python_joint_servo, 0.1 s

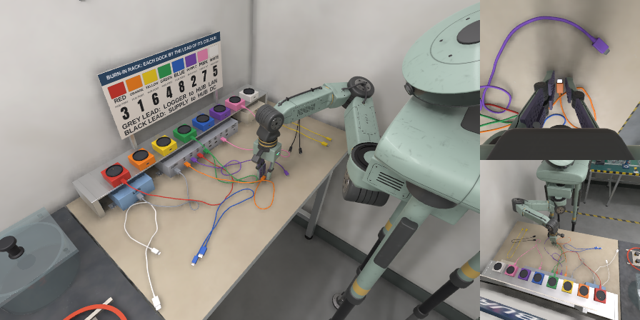R joints 63 106 -75 134 111 -89 157, 549 43 868, 0 0 -100, -99 -11 0, 19. Torso joints 582. Base. Camera 150 638 1582, 49 -56 -67, -76 -66 -1
arm.servo_j([1.103, 1.847, -1.314, 2.345, 1.944, -1.554, 2.732])
arm.gripper.move(0.019)
torso.move(0.582)
base.move(0.000, 0.000, 0.000)

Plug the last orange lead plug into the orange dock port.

arm.servo_j([1.097, 1.850, -1.312, 2.345, 1.947, -1.554, 2.739])
